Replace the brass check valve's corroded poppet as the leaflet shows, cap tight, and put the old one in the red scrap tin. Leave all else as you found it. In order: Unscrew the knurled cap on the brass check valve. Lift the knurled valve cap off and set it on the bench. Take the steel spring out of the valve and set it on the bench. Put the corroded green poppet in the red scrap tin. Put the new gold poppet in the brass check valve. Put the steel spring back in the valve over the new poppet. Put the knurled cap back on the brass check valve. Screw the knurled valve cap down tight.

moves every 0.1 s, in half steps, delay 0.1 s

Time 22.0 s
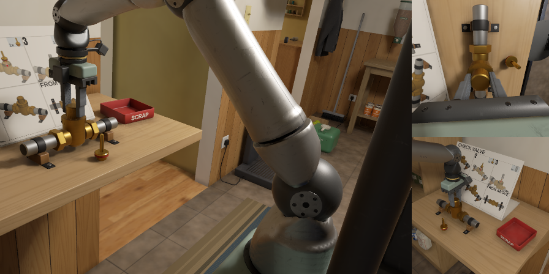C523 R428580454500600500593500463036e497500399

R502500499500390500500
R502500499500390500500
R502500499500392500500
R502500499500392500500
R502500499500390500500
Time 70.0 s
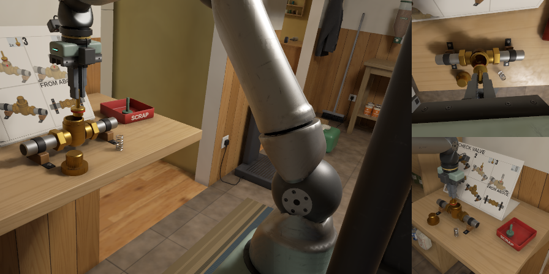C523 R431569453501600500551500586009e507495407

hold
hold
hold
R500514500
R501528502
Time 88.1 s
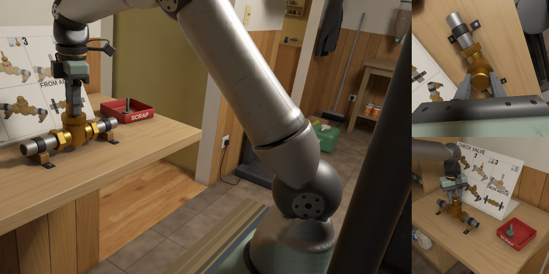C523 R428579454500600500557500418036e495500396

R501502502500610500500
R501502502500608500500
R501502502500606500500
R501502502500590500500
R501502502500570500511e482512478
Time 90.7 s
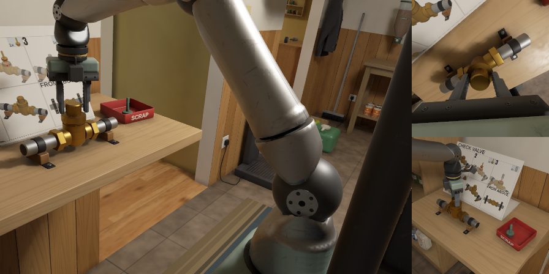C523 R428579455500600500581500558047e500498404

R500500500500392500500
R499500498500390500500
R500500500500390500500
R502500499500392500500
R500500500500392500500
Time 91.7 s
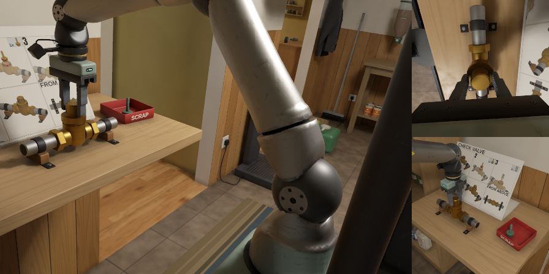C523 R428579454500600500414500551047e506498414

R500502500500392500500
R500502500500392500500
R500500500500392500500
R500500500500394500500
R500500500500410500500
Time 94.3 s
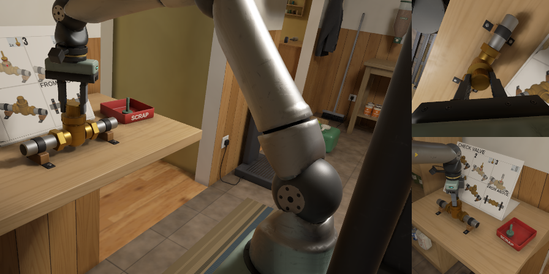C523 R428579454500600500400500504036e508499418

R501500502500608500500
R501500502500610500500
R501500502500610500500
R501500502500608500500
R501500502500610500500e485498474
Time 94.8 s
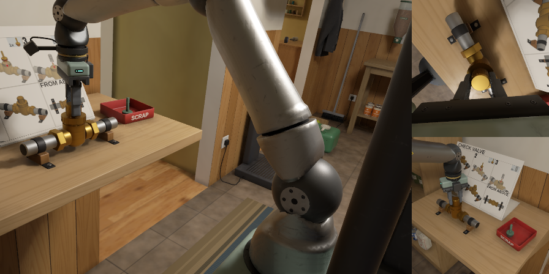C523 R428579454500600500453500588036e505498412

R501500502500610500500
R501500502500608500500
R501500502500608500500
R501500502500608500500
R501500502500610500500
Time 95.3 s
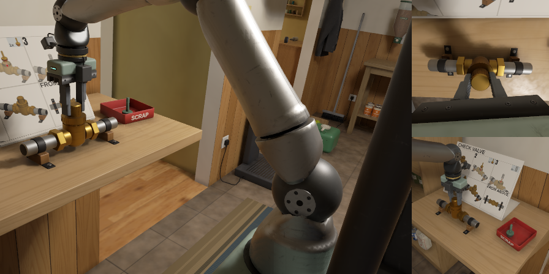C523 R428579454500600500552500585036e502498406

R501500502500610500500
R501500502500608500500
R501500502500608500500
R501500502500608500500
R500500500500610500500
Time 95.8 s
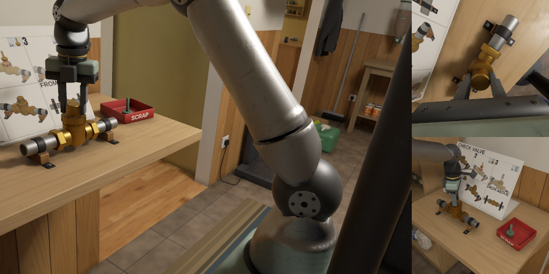C523 R428579454500600500600500497036e498499401

R500500500500610500500
R501500502500610500500
R501500502500608500500
R501500502500608500500
R501500502500610500500
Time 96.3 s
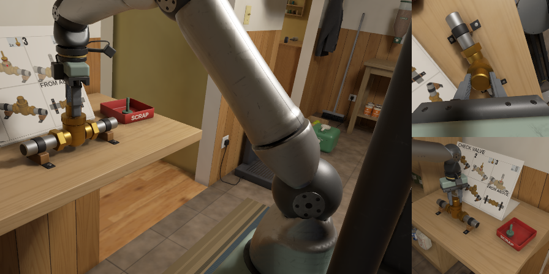C523 R428580454500600500548500412036e494501396

R501500502500610500500
R501500502500608500500
R501500502500606500500e478516476
R501500502500592500500
R501500502500570500510
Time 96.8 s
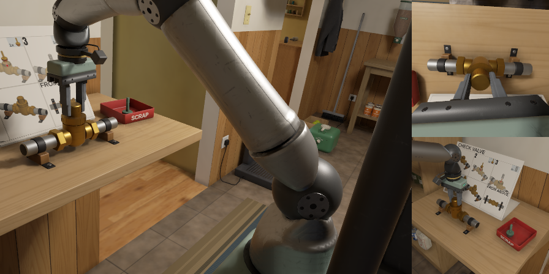C523 R428580454500600500450500413036e489504390

R501500502500538500500
R501500502500512500500
hold
hold
hold
R500500500500452500500
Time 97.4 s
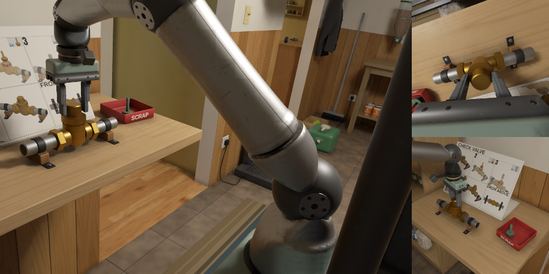C523 R428580455500600500431500428046e488505388

R500500500500406500500
R500500500500392500500
R499500498500392500500
R500500500500392500500
R500500500500392500500
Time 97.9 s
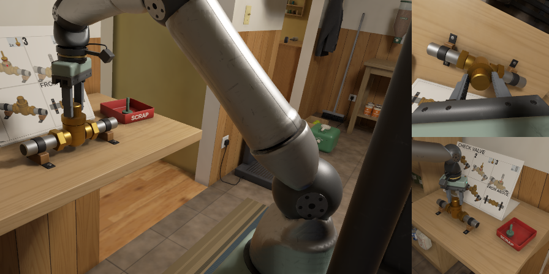C523 R428580454500600500500500400046e491502392

R500500500500390500500
R500500500500390500500
R500500500500392500500
R500500500500392500500
R500500500500392500500
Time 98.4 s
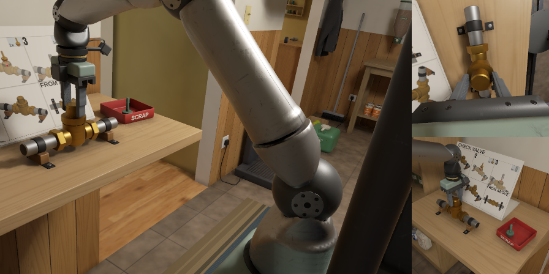C523 R428580454500600500586500450046e496500398

R500500500500392500500
R500498500500390500500
R500500500499390498500
R500500500499392498500
R500500500500392500500
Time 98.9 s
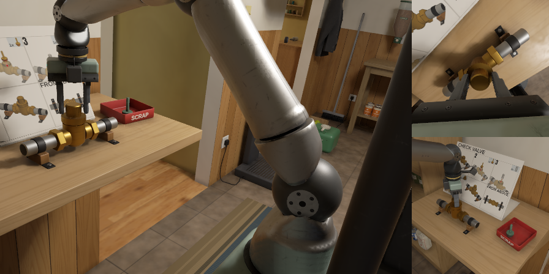C523 R428580454500600500587500550046e500498404

R500500500500392500500
R500500500500390500500
R500500500500390500500
R500500500500392500500
R500500500500392500500
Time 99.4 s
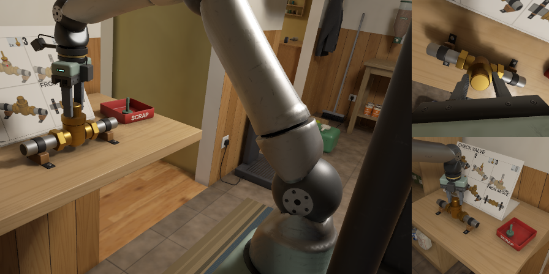C523 R428580454500600500500500600046e503498409

R500500500500390500500e508500514
R500500500500390500500
R499502498500392500500
R501500502500392500500
R500500500500392500500
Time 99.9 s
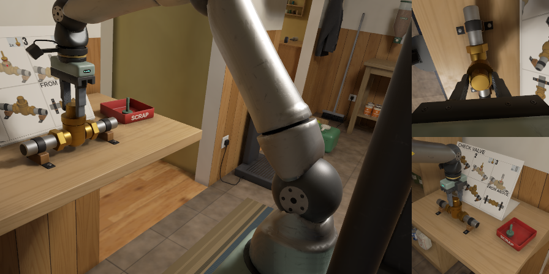C523 R428580454500600500414500551046e506498414

R500500500500392500500
R500500500500390500500
R500500500500390500500
R500500500500394500500
R500500500500410500500
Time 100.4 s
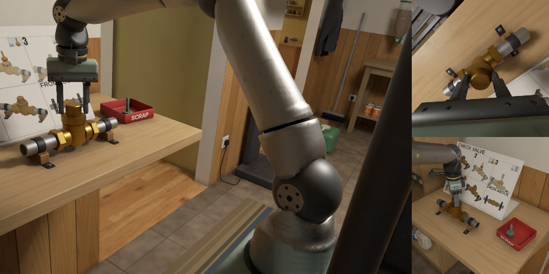C523 R428580454500600500413500451046e509499420

R500500500500432500500
R500500500500462500500
hold
hold
R500500500500500500460
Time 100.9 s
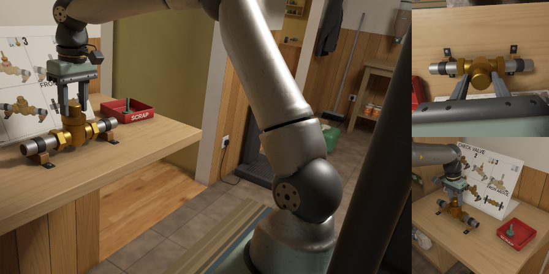C523 R428580455500600500450500414046e511500423

R500500500500500500460
R500500500500500500462
hold
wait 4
R500500500500546500500
R500500500500594500500
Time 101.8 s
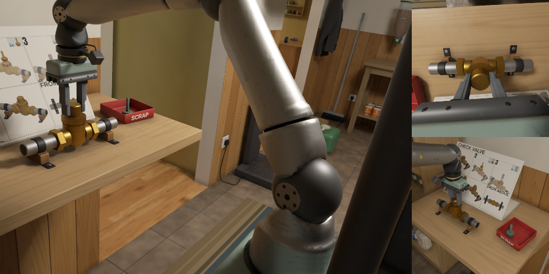C523 R428580454500600500450500413036e511500423

R500500500500610500500
R501500502500608500500
R501500502500608500500
R501500502500610500500
R500500500500610500500
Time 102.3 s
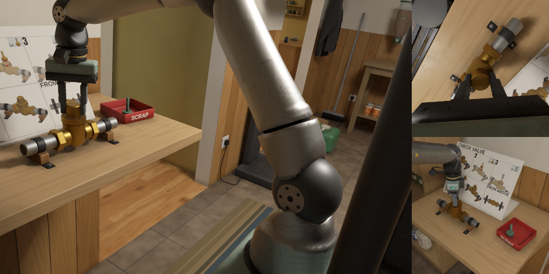C523 R428580454500600500400500493036e508499418

R501500502500610500500
R501500502500608500500
R501500502500608500500
R501500502500608500500
R501500502500608500500
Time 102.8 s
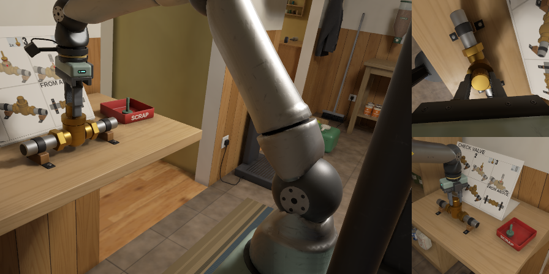C523 R428580454500600500444500583036e505498412

R501500502500610500500
R501500502499610498500
R501500502499608498500
R501500502500608500500e483502475
R501500502500610500500
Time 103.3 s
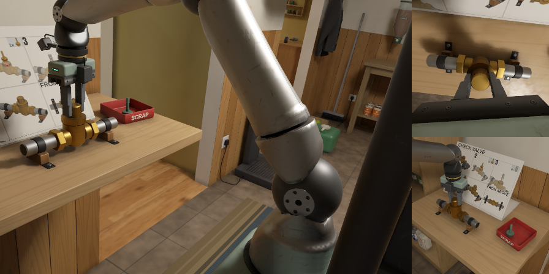C523 R428580454500600500543500590036e502498407

R501500502500610500500
R501500502500608500500
R501500502500608500500
R501500502500610500500
R501500502500608500500
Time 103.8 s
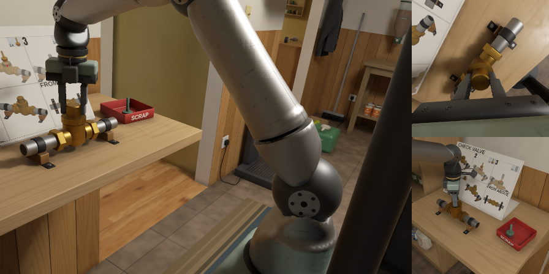C523 R428580454500600500598500518036e498499401

R501500502500608500500
R501500502500610500500
R501500502500610500500
R501500502500608500500
R501500502499608498500
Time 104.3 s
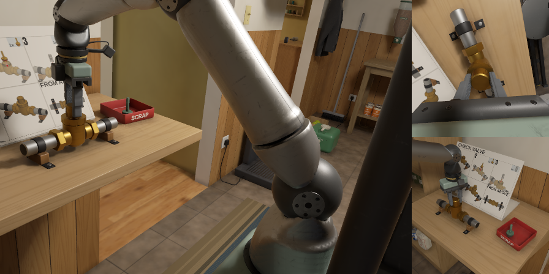C523 R428580454499600500556500417036e494501396

R501502502499608498500
R501502502500610500500
R501500502500606500500
R501500502500590500500
R501500502499570498511
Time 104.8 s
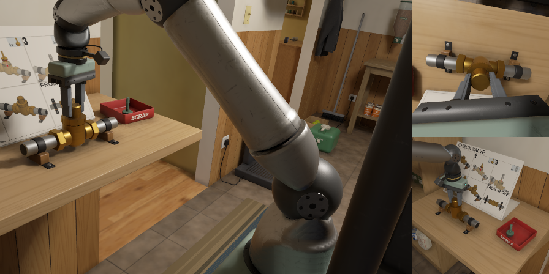C523 R428580454499600500467500406036e490503390

R501500502499538498500
R500502500500512500500
hold
hold
hold
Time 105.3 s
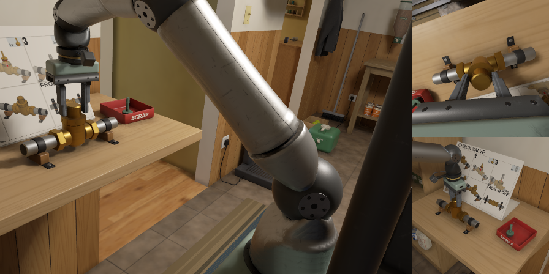C523 R428580455500600500431500428047e488505388

R500500500500454500500e502498503
R500500500500406500500
R500500500500392500500
R500500500500392500500
R500500500500390500500
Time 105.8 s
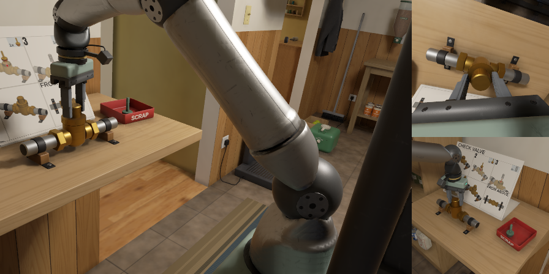C523 R428580454500600500489500401047e490503391

R500500500500390500500
R500498500500392500500
R500500500500392500500
R500500500500392500500
R500500500500392500500
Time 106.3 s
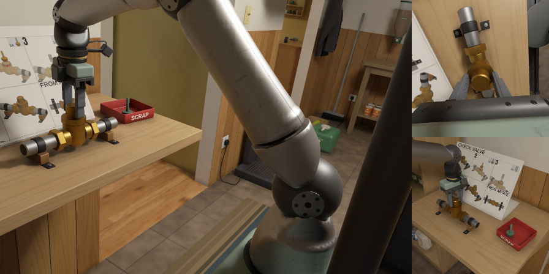C523 R428580454500600500581500441047e495500397

R499500498500390500500
R500500500500390500500
R500498500500392500500
R500500500500392500500
R500500500499392498500
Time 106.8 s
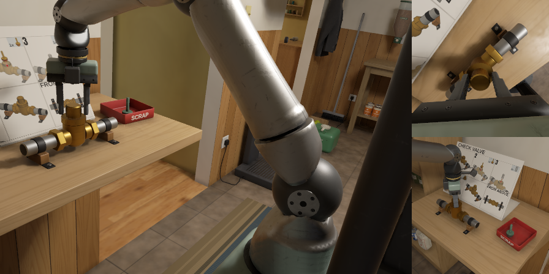C523 R428580454500600500592500540047e499498403

R500500500499390498500
R500500500500390500500
R500500500500392500500
R500500500500392500500
R500502500500390500500
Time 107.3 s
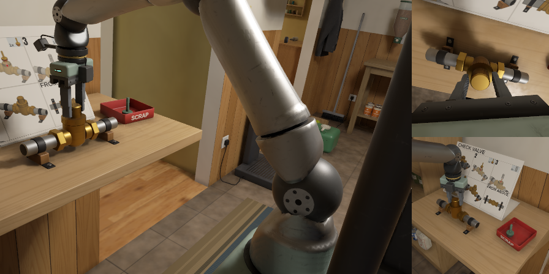C523 R428580454500600500511500599047e502498408

R500500500500390500500
R500500500500392500500
R500500500500392500500
R500500500500390500500
R500500500500390500500
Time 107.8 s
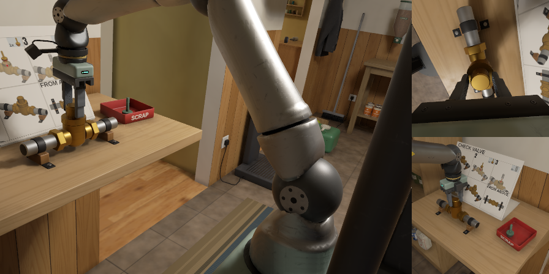C523 R428580454500600500420500559047e506498414

R500500500500392500500e508502514
R500500500500392500500
R500500500500392500500
R501500502500392500500
R500500500500394500500
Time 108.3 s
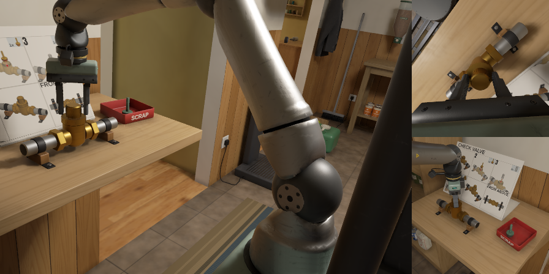C523 R428580455500600500408500460047e508499419

R500500500500410500500
R500500500500430500500
R500500500500462500500
R500500500500488500500
hold
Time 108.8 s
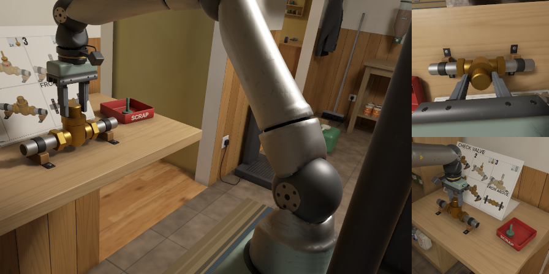C523 R428580455500600500450500414047e511500423

R500500500500500500460
R500500500500502500460
R500500500500502500465
hold
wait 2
R501500502500546500500
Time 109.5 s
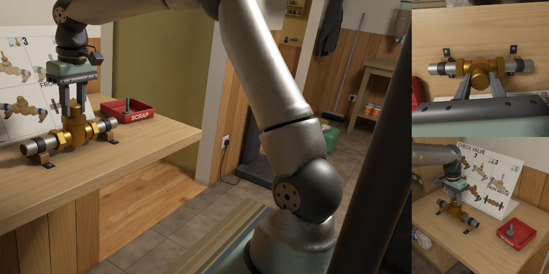C523 R428580454500600500449500414035e511500423

R501500502500590500500
R500500500500606500500
R500500500500608500500
R500500500500608500500
R501500502500606500500
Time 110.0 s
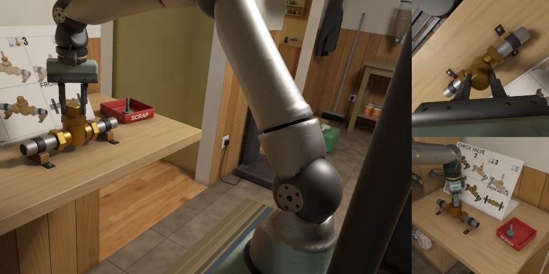C523 R428580454500600500404500472036e508499419

R501500502500606500500
R501500502500608500500
R500502500500608500500
R500502500500608500500
R500502500500608500500
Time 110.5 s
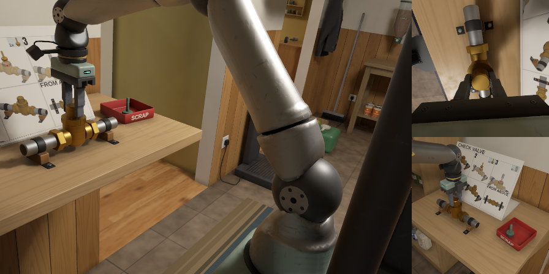C523 R428580454500600500420500559036e506498414

R501502502500606500500
R501502502500606500500
R501500502500608500500
R501500502500608500500
R501500502500608500500
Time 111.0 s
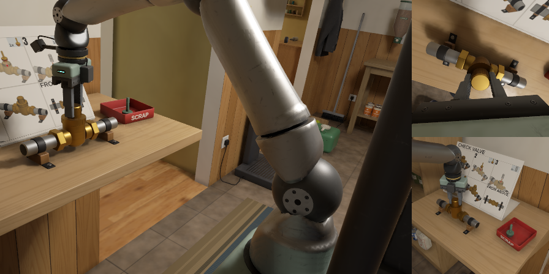C523 R428580454500600500509500600036e503498408

R501502502500608500500
R501502502500606500500
R501502502500606500500
R501502502500608500500e483506475
R501502502500608500500
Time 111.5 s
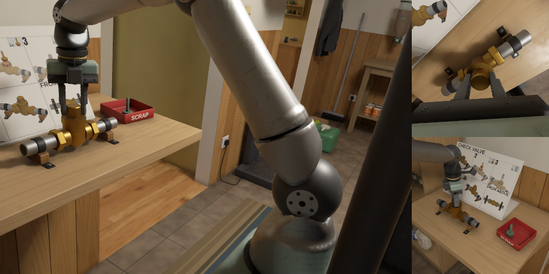C523 R428580454500600500590500544036e499499403

R501500502500608500500
R501502502500608500500
R501502502500606500500
R501502502500606500500
R501502502500608500500
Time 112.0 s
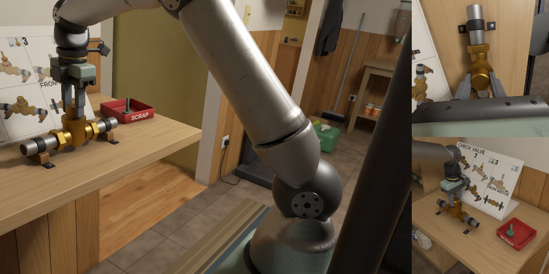C523 R428580454500600500578500437036e495500397

R501502502500608500500
R501502502500606500500
R501500502500596500500
R501500502500582500500
R501500502499566498500
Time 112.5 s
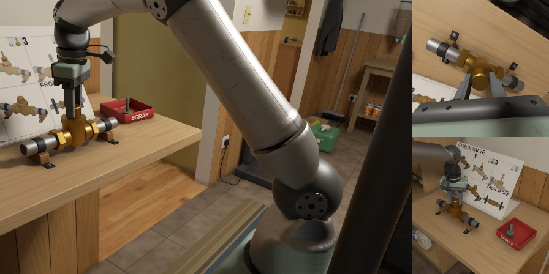C523 R428581454499600500491500400035e491503392

R501502502499552498500
R499502503502538499500
R499502503500528500500
R501500502500518500500
R501500502500512500500
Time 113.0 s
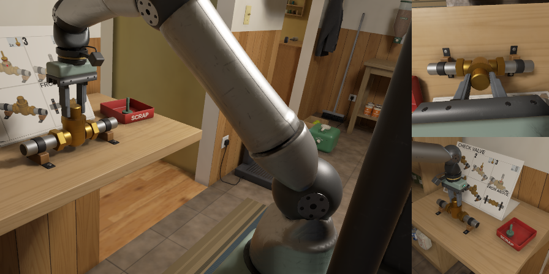C523 R428581454500600500451500413036e489504390

hold
R501500502500504500500
hold
hold
R501500502500502500521
hold
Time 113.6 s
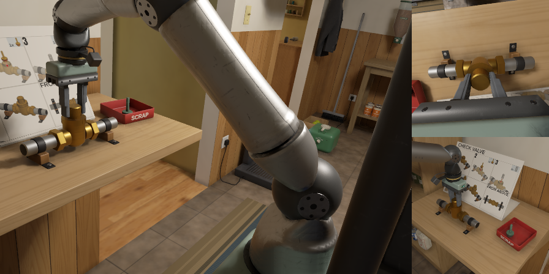C523 R428581454500600500444500417036e489504389

hold
R499502498
R499492498
R499472498
R502452499
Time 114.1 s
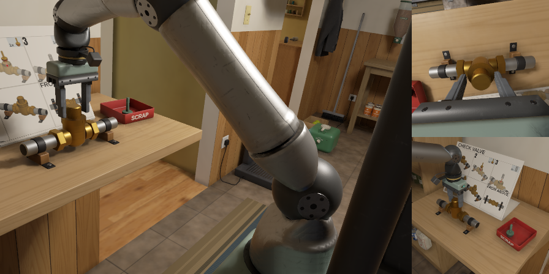C523 R428580454500600500444500417057e489504389

R505440497
R515436491500500500510
R529438482
R541442475500500500510
R547444474
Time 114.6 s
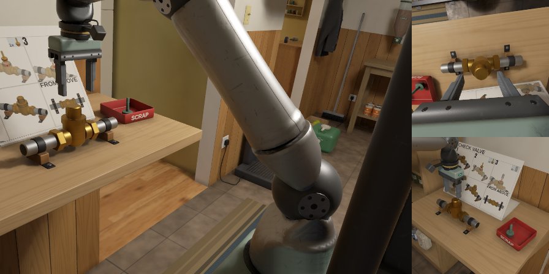C523 R432564452500600500444500417067e495499388

R541452475500500500504
R529466482
R515482491
R505494497
R502500499
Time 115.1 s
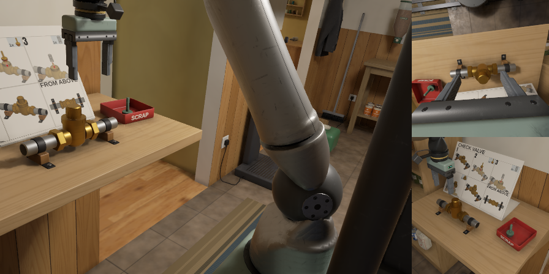C523 R441553447499600500444500417081e506491383

hold
hold
hold
hold
hold
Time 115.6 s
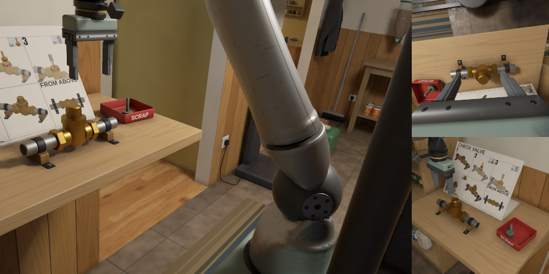C523 R441553447500600500444500417081e506491383

hold
hold
